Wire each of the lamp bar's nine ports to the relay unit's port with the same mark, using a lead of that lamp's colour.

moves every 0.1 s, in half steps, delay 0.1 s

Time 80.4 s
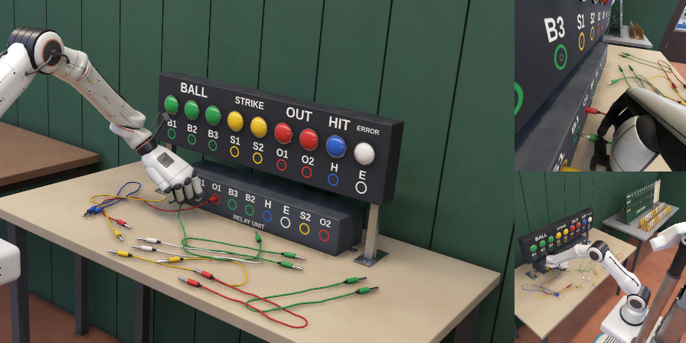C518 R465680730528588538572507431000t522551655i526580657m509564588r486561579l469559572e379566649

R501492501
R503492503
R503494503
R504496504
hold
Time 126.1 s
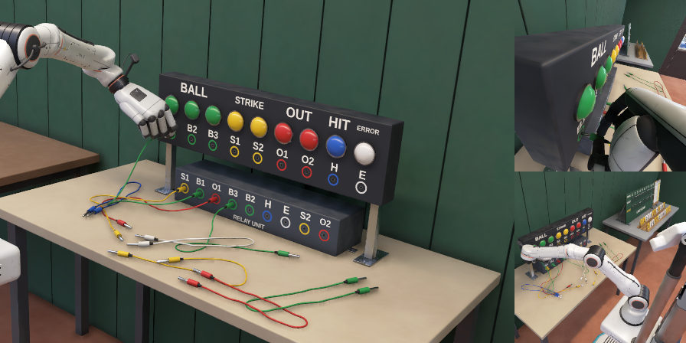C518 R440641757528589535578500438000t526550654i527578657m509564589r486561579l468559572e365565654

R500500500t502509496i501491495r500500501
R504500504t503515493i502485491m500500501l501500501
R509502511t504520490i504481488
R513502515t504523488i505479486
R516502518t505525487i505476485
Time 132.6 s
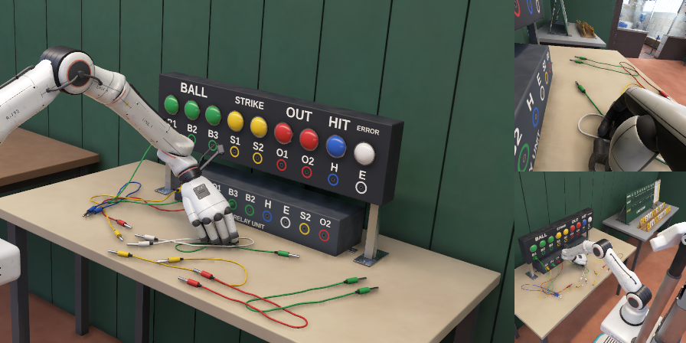C518 R497690685539591516536501407000t525553654i526580657m509562605r486557594l470556584e398575643

Ri500495500
Rt499503501i500495500
Rt499503501i500495500
Rt500504500i501495499
R500500494t499500499i500499499
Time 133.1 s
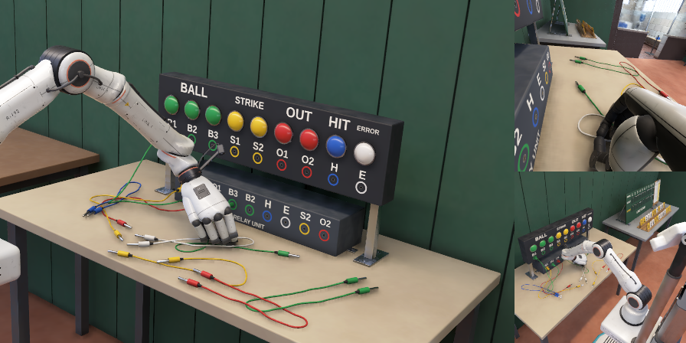C518 R497690685539591516536501407000t525555655i526575657m509562605r486557594l470556584e398575643

R501492493500504500500t500502499i501496498m500500499r500500499
R505478489500510500500t500505498i501494497m500500496r500500496l501501497
R510468484499514499500t500505498m500500495l501501496
R513466474499524499500t500504498i501496497m500500495r500500496
R518472467500532500500i501496498m500500495r500500496l500501497
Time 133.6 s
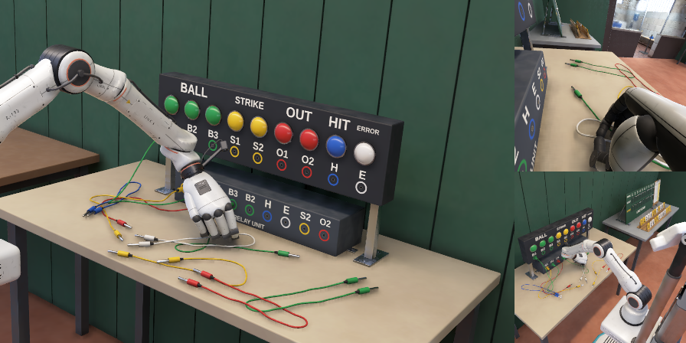C518 R498686683540591513530500404000t525555655i527574657m509562601r486557591l470556582e398575642

R520478461500536500500i501496497m500500496r500500496l500501497
R520488461500536500500t500505498i501495497m500500496r500501496l500501497
R520496461500536500500m500500496r500501496l500501497
R523504458497538500500t500506497i501494496m500500496r500501496l500501497
R523508458497536500500i501493496m500501496r499501496l500501497
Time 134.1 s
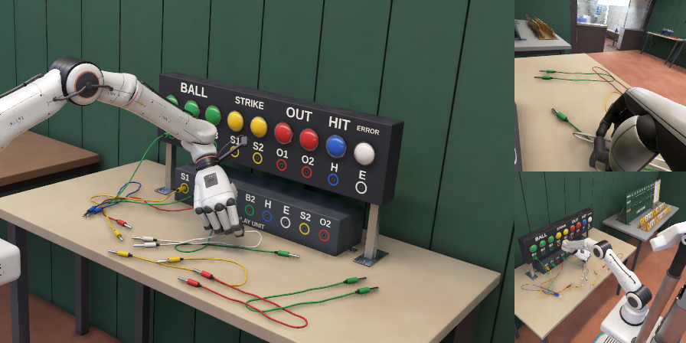C518 R504681671542591498494501400000t525555655i527574657m509562594r486558584l469558576e406586642

R522510460500534500500m500501497l500501497
R516520468501526499500t500506497m500502498r499502498
R509532479499516499500m500501498
R504532487499510499500r500502499
R501524490500506500500t500505498i501494497r500502499
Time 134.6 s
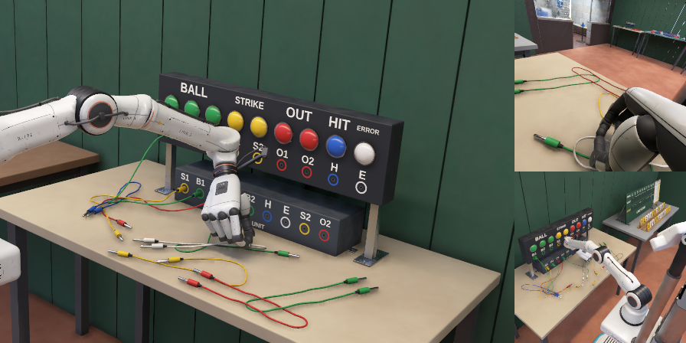C518 R508685663540591488470500404000t525556655i527574657m509564590r485560580l469559573e412599641

R501512493500504500500t499503499i500496498m500500501
Ri500497498m500499503r500500502l501499501
Rm500499504r500499503l501499503
Rm500499504l501499503
Rr500499502l501499502
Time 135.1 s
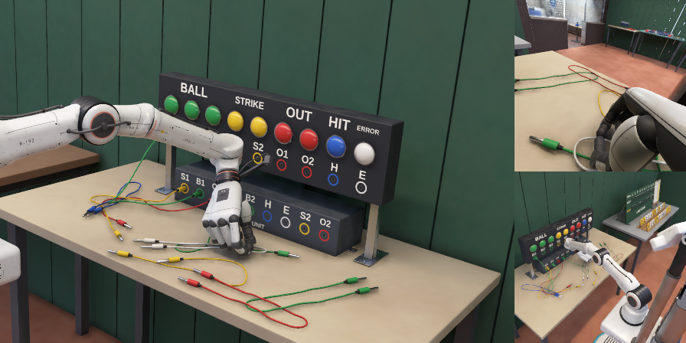C518 R509689661540591486467500406000t525555655i526575657m509563592r486560582l469558575e413603641

Rm500500502
R499496499
R498490496r500500501
R498480493
R497470492
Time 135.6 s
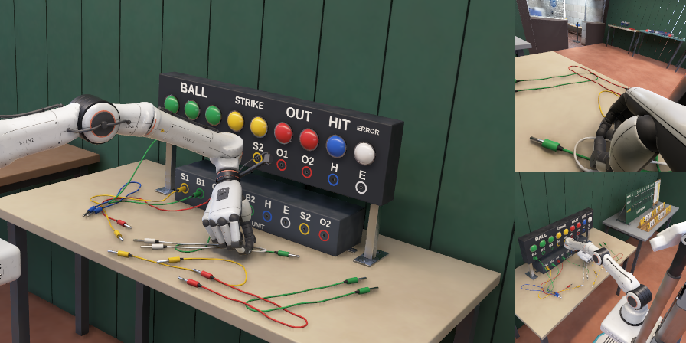C518 R509688661540591486467500406000t525555655i526575657m509562594r486559584l470558576e413602641

R495460485l500500501
R491454478500504500500i501495498
R487456471500506500500i501496498r500500499l501500500
R484468468500506500500t500504498i501495497m500500499l501500499
R482494469500508500500m500501498r500501498l501501498
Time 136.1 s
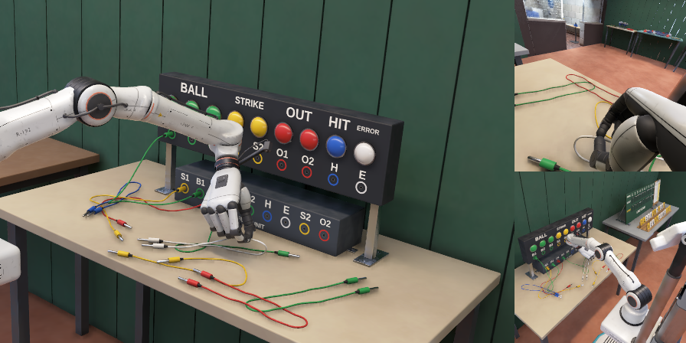C518 R507677656540591486465501406000t525555655i527574657m509562594r486559584l469557577e411590638

R481524476499508501500m500501497r499501497l500501498
R484544485t500503499i501496498
R488546492m500500501r500499500l500500501
R493536496500502500500r500499501
R496526499
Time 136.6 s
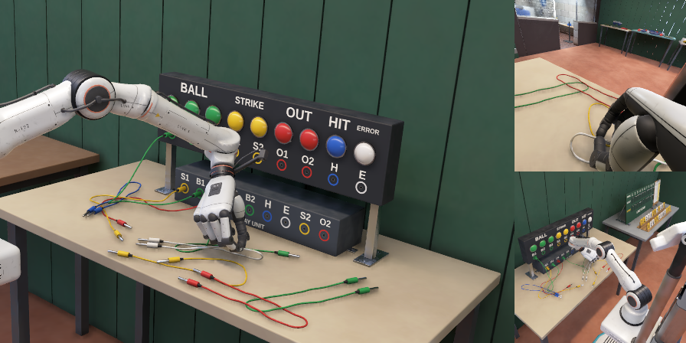C518 R503684651539591483461500408000t525555655i527574657m509563592r486560582l469558575e411588637

R497516500m500499501r500500501
Rm500499501r500500501l501499501
R499500499m500500501
Rm500500501r500500501
hold
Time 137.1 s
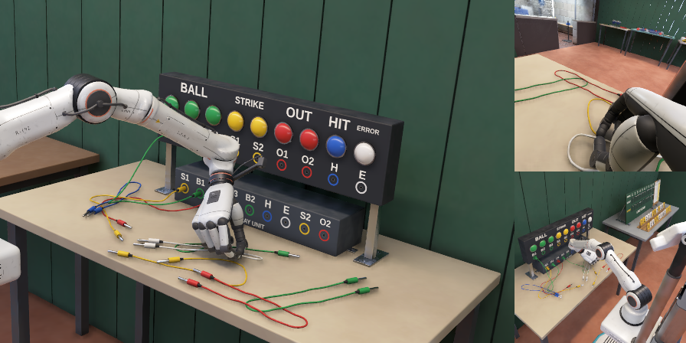C518 R503687651539591483460500408000t525555655i527574657m509563594r486559584l469557576e412589637

Rt499500500i500499500m500500502r500500501l501500501
R500502500t498489506i497512506m500499504r500499503l501499502
R500504500t496476511i495527510m500497506l501497504
Rt496474510i495531510m500497506r500500503l501497505
Rt496482506m500499505r500500503
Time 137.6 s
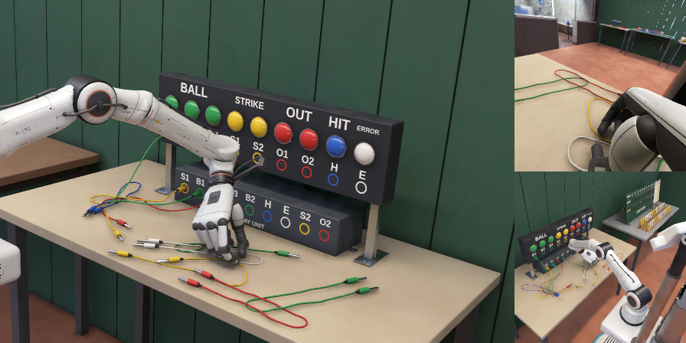C518 R503688651539591483460500408016t522539663i523594666m509560600r486558587l470555580e412590637

Rt500488503i498511502m499502505r500500503
Rt500491502i499506501r500500503l500501502
Ri500505501r500500503
Rt495495501i500504501
Rt497494500r500499502l500501501
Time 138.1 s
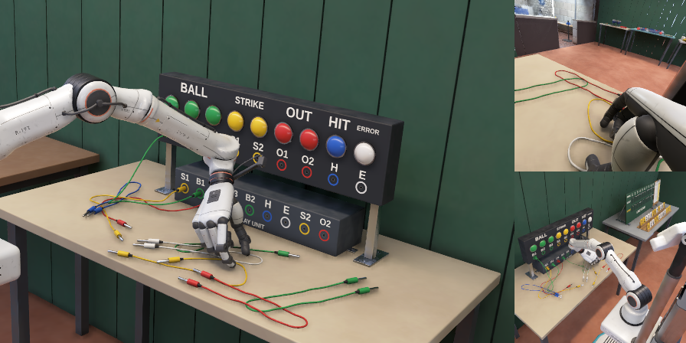C518 R503687651539591484460500408038t523526667i522608669m508561606r486558592l470555584e412589637

Rt497495500
hold
Rt498498500
Rt498498499
Rt498499499i499501500
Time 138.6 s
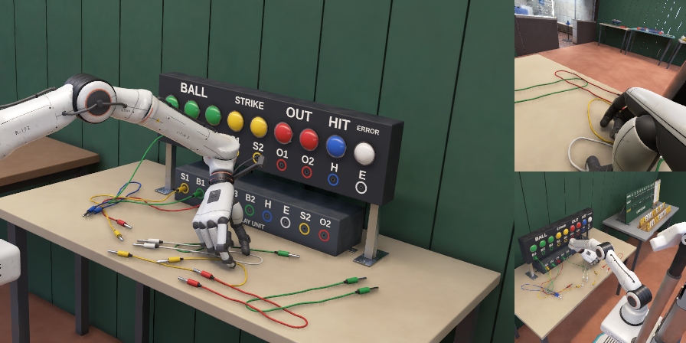C518 R503687651539591483460500408040t521524667i522609669m508562606r486557594l470555585e412589637

Rt498500499
R500502497t498502499
R503496497i499500500
R513490495t500501500
R522482494t502500502i500499500
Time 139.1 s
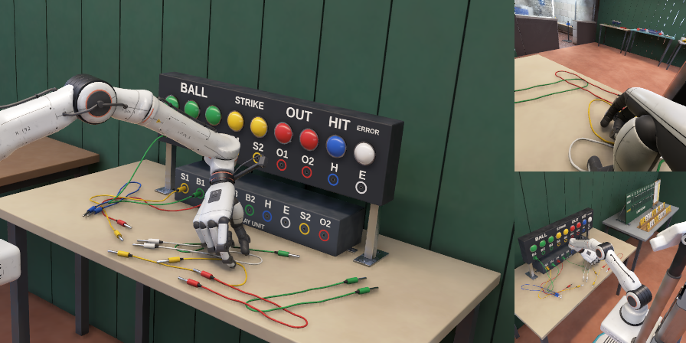C518 R504686651539591483460500408039t519525665i520610669m508562606r486557594l470555585e412590637

R532478489i501499500
R544478486t502500502i501499500
R542474488t501500501
R531460491
R518452495
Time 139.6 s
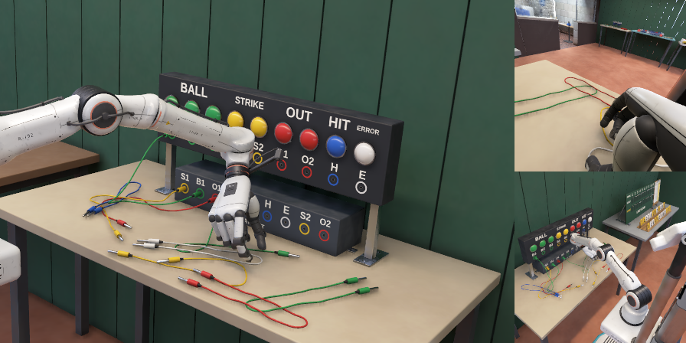C518 R513679648538591483460500408039t521525668i521609669m508562606r486557594l470555585e416595635

R511454497
R506464497
R504472498
R501484499
hold
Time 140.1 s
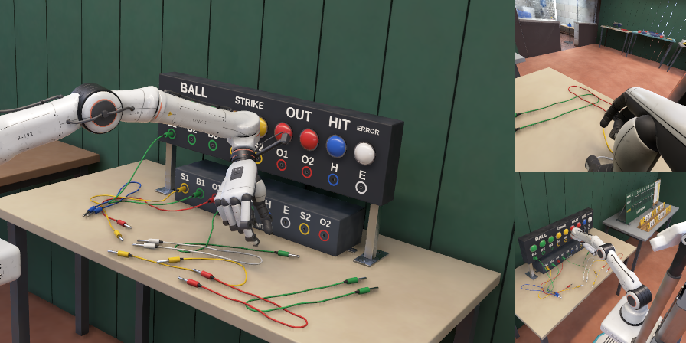C518 R516669648539591484461500408039t521525668i521609669m508562606r486557594l470555585e416594634

hold
hold
R504506504499492499500t501505491i501495491
R510512510499484499500
R517518517497478497500t501504491i501496491
R525522523497470494500t500501500i500498500m500500499
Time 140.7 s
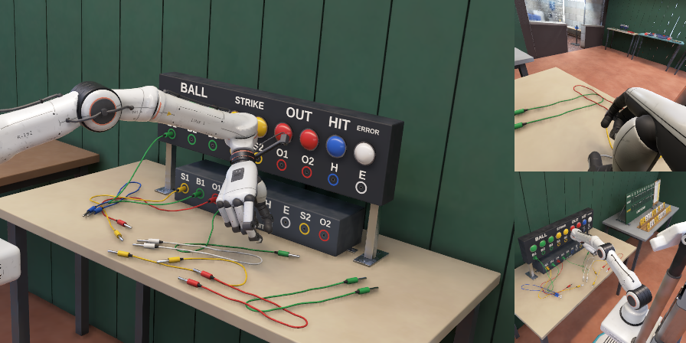C518 R518671649540590486468499405031t522530659i522603660m508562606r486557594l470555585e415593634

R529528533503464491500t500507500i501493499m500500496r500500497l501500497
R534532540508462486500t500501500i500498499m501500500r499500500l501500500
R532532544510460487500t501504499i501495497m500500498r500500498l500500498
R529528547507460490500t501507498i501493496m500500496r500500496l500501497
R522520540501464496500t501498497i500503499m500500501r500500502l500500501
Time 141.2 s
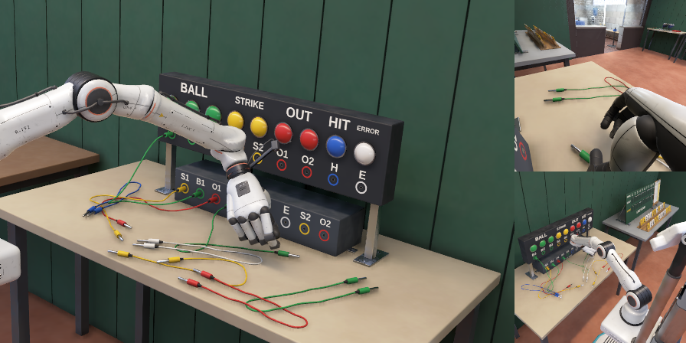C518 R527679660550586503501503400023t523535658i524597658m509562603r486557592l470556583e413588635

R514514532497468497500r500500503
R509506522496476499500
R506504514497484500500r500500501
R503502506499490499500
hold
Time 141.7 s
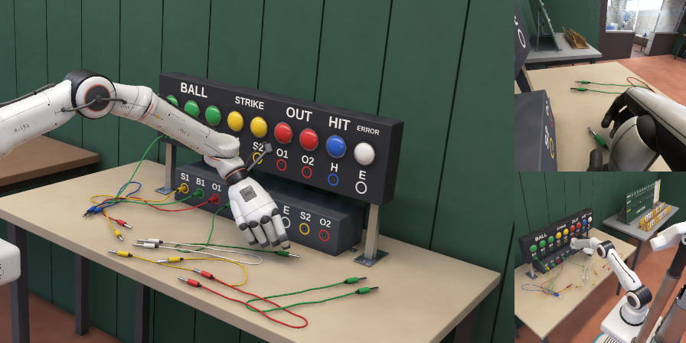C518 R531682667550586512524500403028t524532655i523601657m509561605r486557594l470555584e411586635

hold
hold
R500510492501502501500t500506499i500498499
R502522483t501508499i501495499
R502530483
R500528489i500495500
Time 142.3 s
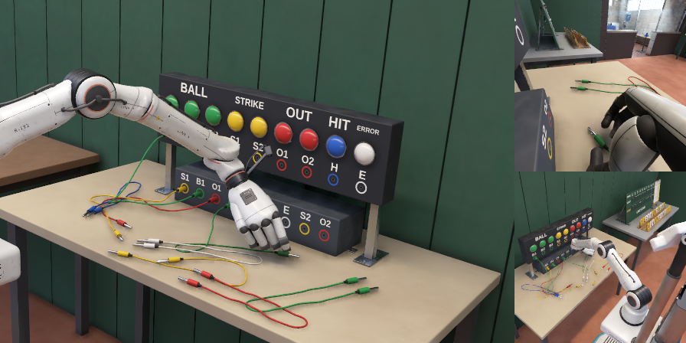C518 R531684666550586513524501403022t524536655i524599656m509561605r486557594l470555584e412586634

R500524494i500496500
R500520497t500501500i500496500
R500514497t500502500i501495500
R499510499t500502500i501495500
Rt500503501i500496501
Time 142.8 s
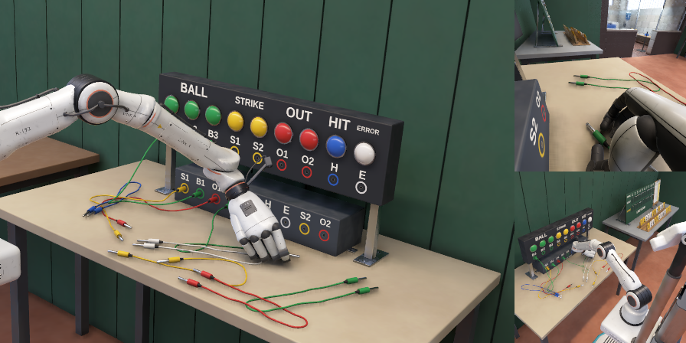C518 R532690664550586513524501403014t525541654i525591656m509561605r486557594l470555584e413589635

Ri500496501
Rt499503501i500496501
Rt499503500i500495500
Rt499504500i500495500
Rt499504500i500495500
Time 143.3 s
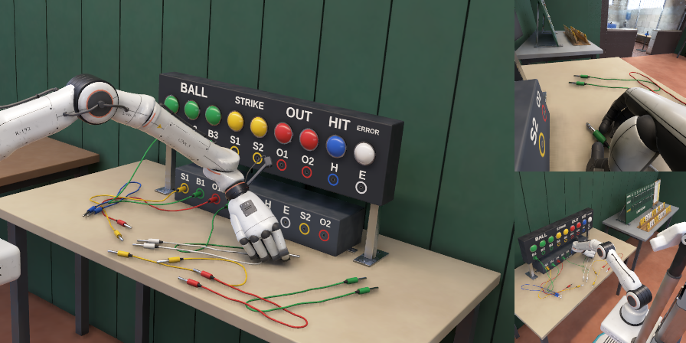C518 R532690665550586513524501403008t525544655i525585656m509561605r486557594l470555584e413589635

R498510496t499504500i500495500
Rt499504500i500495500
Rt499502499i500498499
Rt500507497i501493496m500500497r500501496l501501497
Rt501513494i503488493m500500495r500500496l501501496
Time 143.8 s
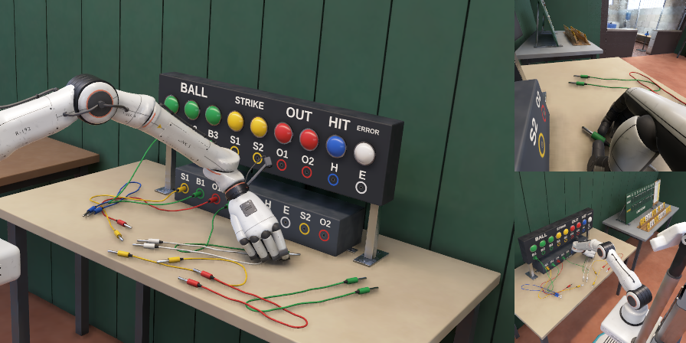C518 R532690664550586513524501403002t525548654i526580657m509561605r486557594l470555584e413589635

Rt501514494i503487493r500500496
Rt501515494i503486493m500500495r500500496l501501496
R499506499t501514495m500500496r500500496
R499504499m500500496r500501496l500501497
R499498499t501515494m500500496r500501496l500501497
